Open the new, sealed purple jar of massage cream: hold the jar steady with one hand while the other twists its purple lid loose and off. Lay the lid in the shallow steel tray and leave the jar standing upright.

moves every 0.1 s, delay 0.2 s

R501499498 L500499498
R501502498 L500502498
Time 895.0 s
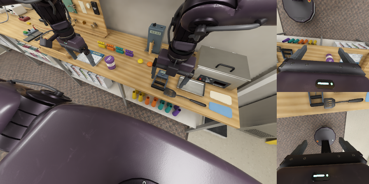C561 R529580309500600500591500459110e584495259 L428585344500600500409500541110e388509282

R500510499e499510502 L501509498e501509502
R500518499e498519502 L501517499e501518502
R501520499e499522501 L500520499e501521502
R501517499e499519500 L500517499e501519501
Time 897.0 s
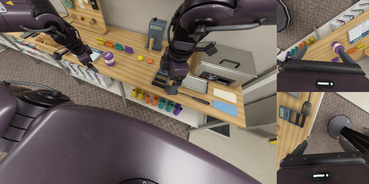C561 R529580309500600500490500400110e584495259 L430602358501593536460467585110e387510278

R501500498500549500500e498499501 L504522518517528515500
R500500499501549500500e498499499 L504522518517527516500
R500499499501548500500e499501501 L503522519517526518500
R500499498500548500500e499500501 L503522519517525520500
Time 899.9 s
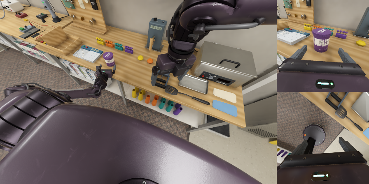C561 R529580309501600500597500525110e584495259 L435641394502519598600500498110e389580288

L500498498
hold
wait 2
L498502507
L496505517
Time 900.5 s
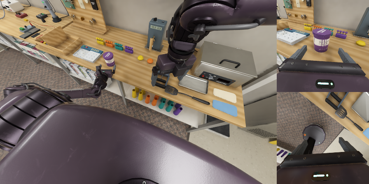C561 R529580309501600499597500525110e584495259 L435641394502519598600500498110e388580288

L497506526
L498507531
L499506531
L501505528
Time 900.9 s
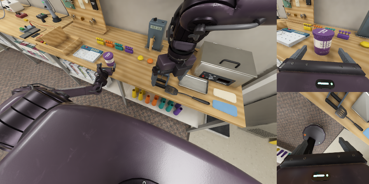C561 R529580309501600500597500525110e585495259 L433644405502519598600500498110e393585290

L501504523
L501503519500500500460
L501501514500500499460
L501500509500500500460
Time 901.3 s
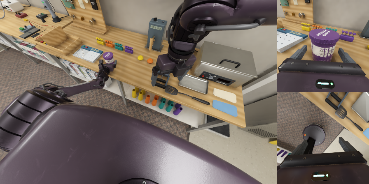C562 R529580309501600500597500525110e584495259 L433646415502519598600500498110e398590293

L500499504500500500500
L500499500
L500499498500500500460
L501499498500500500460
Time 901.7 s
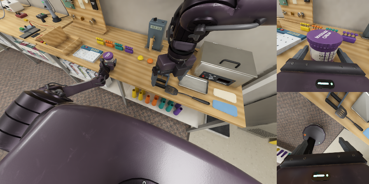C562 R529580309501600499597500525110e584495259 L433647419502519598600499498084e401592295

L501499499500500500490
L501499499500500500490
L500499499500500500490
hold
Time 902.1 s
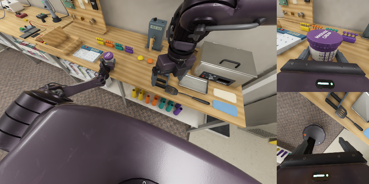C561 R529580309501600500597500525110e584495259 L433647419502519598600500498078e401592296

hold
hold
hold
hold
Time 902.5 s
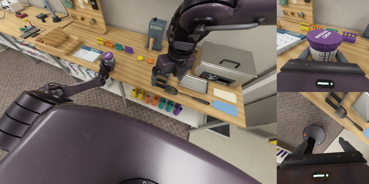C561 R529580309500600499597500525110e584495259 L433647419502519598600500498078e401592296

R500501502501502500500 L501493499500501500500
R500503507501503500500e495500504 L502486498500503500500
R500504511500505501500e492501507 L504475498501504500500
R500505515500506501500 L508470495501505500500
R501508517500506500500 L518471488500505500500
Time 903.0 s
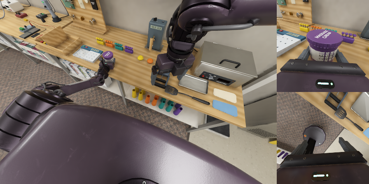C562 R529581312500600500598500521110e583495260 L434642419505519598600500495078e398588295

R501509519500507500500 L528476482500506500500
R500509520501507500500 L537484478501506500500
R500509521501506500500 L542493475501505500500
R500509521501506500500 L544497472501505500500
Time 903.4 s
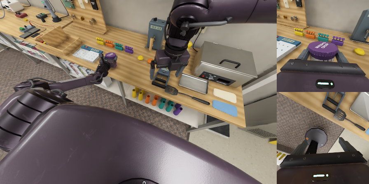C562 R529585321500600500599500510110e579499266 L445633412513520597599500486080e393581294

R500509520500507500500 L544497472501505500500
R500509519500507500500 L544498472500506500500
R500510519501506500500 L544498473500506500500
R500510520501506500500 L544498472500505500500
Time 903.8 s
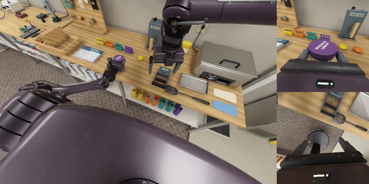C562 R528590331500600499600500500110e573503272 L464633401521519596598500479080e395585293

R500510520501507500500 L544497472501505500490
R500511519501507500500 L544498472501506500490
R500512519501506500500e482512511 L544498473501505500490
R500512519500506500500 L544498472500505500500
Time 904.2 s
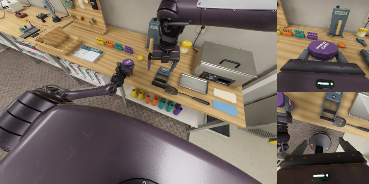C562 R528595340500600500600500490110e568508277 L484633389529519594596500471078e400593292

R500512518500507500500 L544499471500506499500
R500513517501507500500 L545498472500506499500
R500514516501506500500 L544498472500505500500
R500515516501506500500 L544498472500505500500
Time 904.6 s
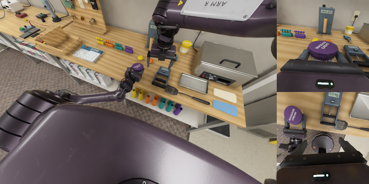C562 R528600349500600499598500480110e560514281 L503632377536519591593500463078e408601291

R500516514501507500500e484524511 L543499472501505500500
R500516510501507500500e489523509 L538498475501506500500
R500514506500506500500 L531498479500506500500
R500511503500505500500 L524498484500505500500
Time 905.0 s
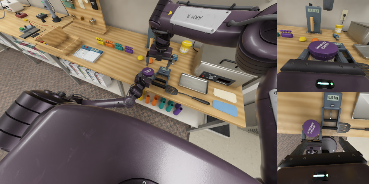C562 R527608356500600500595500470110e554523286 L521632366543519588590500456078e418608289

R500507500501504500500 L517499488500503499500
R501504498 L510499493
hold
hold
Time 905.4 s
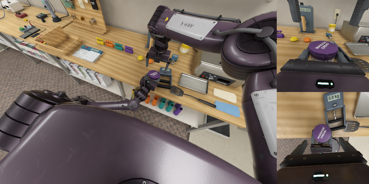C562 R527612357500600500594500465110e553526287 L529632361547519586588500452078e422610289

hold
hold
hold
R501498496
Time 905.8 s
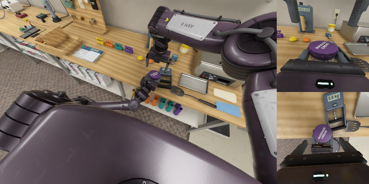C562 R527612357500600500594500465110e553526287 L529632361547519586588500452078e422610289

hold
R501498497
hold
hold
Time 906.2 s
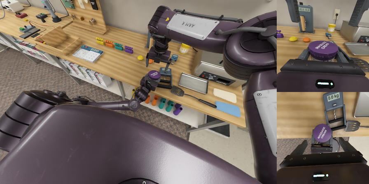C562 R527611357500600500594500465110e554526287 L529632361547519586588500452078e422610289

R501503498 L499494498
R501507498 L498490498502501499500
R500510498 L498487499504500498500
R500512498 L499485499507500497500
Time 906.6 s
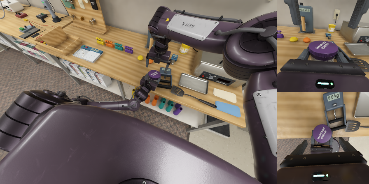C562 R527613357500600500594500465110e554527287 L529630361548518586587500451078e421610289

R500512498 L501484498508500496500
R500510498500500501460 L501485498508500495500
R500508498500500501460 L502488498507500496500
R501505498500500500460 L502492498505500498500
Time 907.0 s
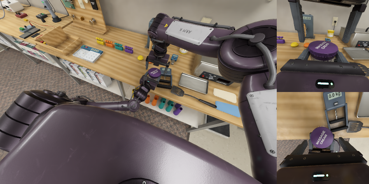C562 R527618357500600500594500465110e554530288 L528624361548506587587500452078e422610289

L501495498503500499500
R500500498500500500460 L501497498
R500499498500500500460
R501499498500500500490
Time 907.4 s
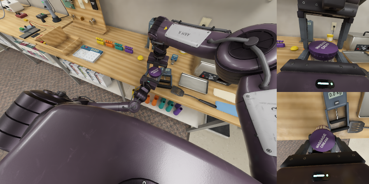C562 R527620357500600500594500465086e553531288 L529623361549501587587500451078e422610289

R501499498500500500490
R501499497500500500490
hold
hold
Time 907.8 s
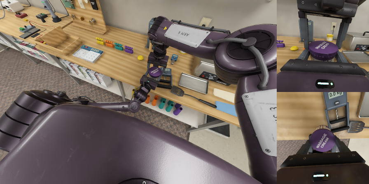C562 R527620357500600500594500465085e553531288 L529623361549501587587500451078e422610289

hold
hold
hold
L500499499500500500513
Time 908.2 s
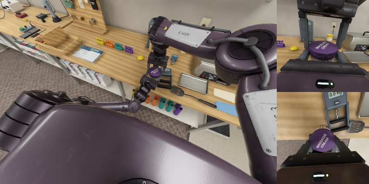C562 R527620357500600500594500465085e553531288 L529623361549501587587500451078e422610289

hold
hold
hold
hold
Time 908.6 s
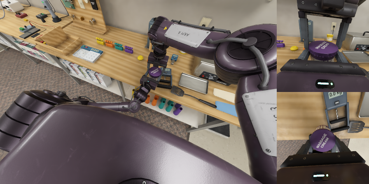C562 R527620357500600499594500465085e553531288 L529623361549501587587500451081e422610289

hold
L501502498499500500500
L501508499496500502500
L501513499494500504500
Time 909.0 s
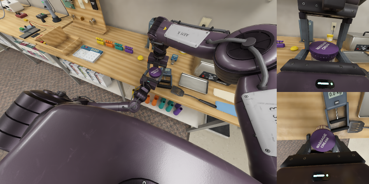C562 R527620357500600499594500465085e553531288 L529623361549501587587500451091e422610289

L500517499492499505500e501498504
L500518498491499505500
L500513499493500504500
L500507499496500502500
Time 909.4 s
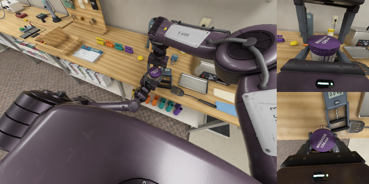C562 R527620357500600499594500465085e553531288 L529630361547514587588500452091e422610290

L500503499498500501500
L500500498
hold
L501499498500500500460
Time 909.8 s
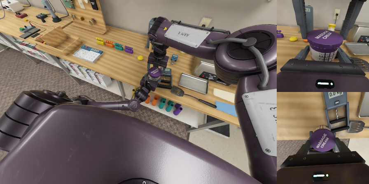C562 R527620357500600499594500465085e553531288 L529633361547519586588500452091e422610290

L501499499500500500460
L500499499500500500460
L500499499500500500460
L500499499501500500490
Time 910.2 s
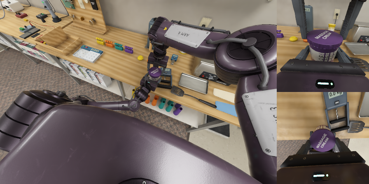C562 R527620357500600499594500465085e553531288 L529633361547519586588500452078e422610290

L500499499501500500490
R501498498 L500499498500500500490
hold
hold
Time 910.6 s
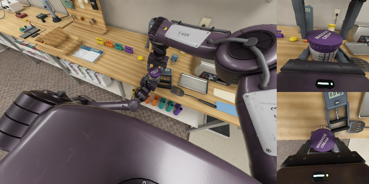C562 R527620357500600500594500465085e553531288 L529633361547519586588500452078e422610290

hold
hold
hold
hold
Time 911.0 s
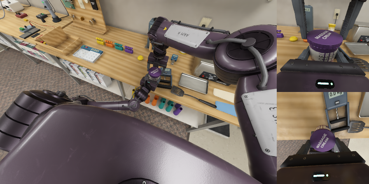C562 R527620357500600499594500465085e553531288 L529633361547519586588500452078e422610290

hold
R501498498501492500500
R501498498501484500500e498504501
R502498497500474499500
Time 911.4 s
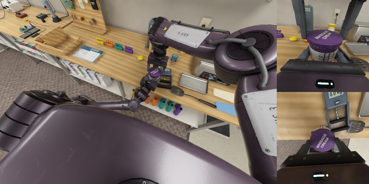C562 R526620357499600500594501467085e554531288 L528633361545519587589500454078e423610289

R503498497500463499500
R502498498501454499500
R501498498501448500500
R501497498501446500500e497496499
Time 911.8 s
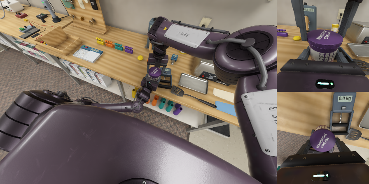C562 R527620357499600499600501506085e553531288 L528633361542520589591500457078e425612288

R500497498501448500500e498500500
R501497498500449501500e499504501
R501497498500449501500e499504501
R501498498500450501500e499504501
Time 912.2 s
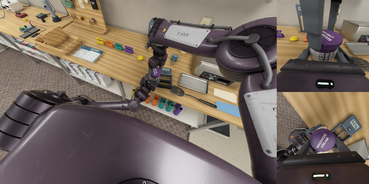C562 R527620357501600500564500576085e553529287 L529633361547520586588500452078e422610290

R500498497500450501500
R500498497499449501500e498500500
R500498497499449501500e497504501
R500498497499450501500e497504501
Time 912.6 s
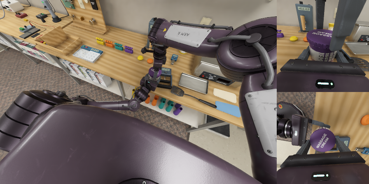C562 R527620357501600501493499600085e553528287 L529633361547520586588500452078e422610290

R500498497499449501500e497504501 L501498499
R500498497499449501500e497504501
R500498497499449501500e496503501
R500498496498449500500e494504501
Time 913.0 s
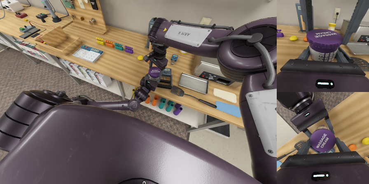C562 R527620358500600501425500566085e553529287 L529633361547520586588499452078e422610290

R501498496498449500500e495504501
R501498496499450500500e496503501
R501498497499450500500e495504501
R501498497498449500500e494505501
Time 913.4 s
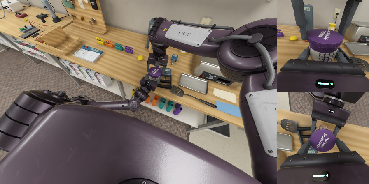C562 R527619357500600501400500495085e554529287 L529633361547520586588499452078e422610290

R501498497499449500500
R501498496499449500500e496500500
R501498496499450500500e496505501
R501499497499450500500e493507502
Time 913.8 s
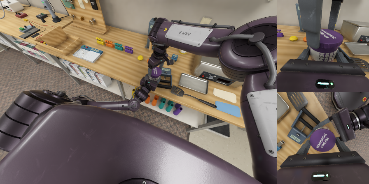C562 R527619357500600501432500426085e554528287 L529633361547520586588499452078e422610290

R501499497499450499500e494505501
R501498497499456499500
R501498497500464500500e497503501
R501496498500472500500
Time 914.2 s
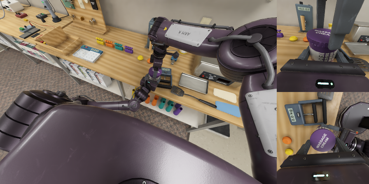C562 R527619357500600500498500400085e552528287 L529633361547519586588500452078e422610290

R501495498500480500500
R501496498500489500500e498501500
Re500505501
hold
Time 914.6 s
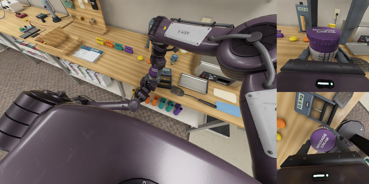C562 R527618357500600500530500405085e553528287 L529633361547519586588500452078e422610290

hold
R500493498
R502487498 L499498499
R509483498 L494498503500498500500
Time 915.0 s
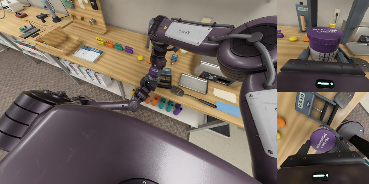C562 R527618357500600499530499405085e553528287 L529633361547519586588500452078e422610290

R517483498 L487499507500497500500
R528487498 L479499512501496500500
R537492499501500500500 L471498517501495500500
R543498500 L464498522500494500500
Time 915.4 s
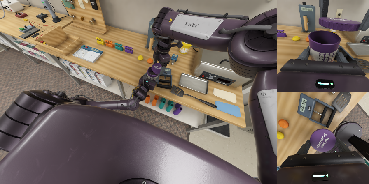C562 R534610358500600500530500405085e557523286 L523633365544519588590500455078e419609290

R545503500502500499500 L458498525500494500500
R545507500502500499500 L455498526500494500500
R545511500503500499500 L454498527501494500500
R543516500 L455499526501494500500
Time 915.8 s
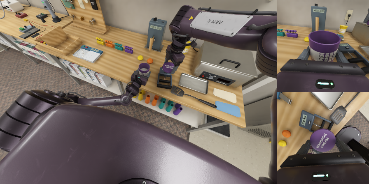C562 R553612358501600502530502405085e568522283 L505633376536519591593500464078e409602291

R543520500502500499500 L455498526500494500500
R541522500503500499500 L455498527500494500500
R540523500 L455498527500494500500
R540523500502500499500 L455498526500495500500
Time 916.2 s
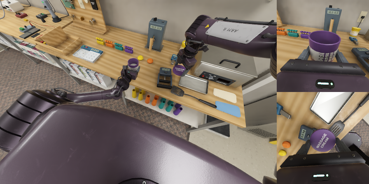C562 R572620359502600505530504405085e577526282 L485633388528519594596499472078e401594292

R540523500503500499500 L455498526501495500500
R539524500503501499500 L455498526501494501500
R538524500503500499500 L455498525500494501500
R531523499 L455498526500494500500
